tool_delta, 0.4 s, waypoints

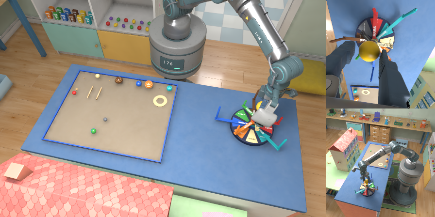R 396 827 539, 1 100 0, -40 0 -92, 62. Base. Camera 1009, -1 83 56, 100 1 0

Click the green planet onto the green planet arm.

R432530466498499500497 B500500500
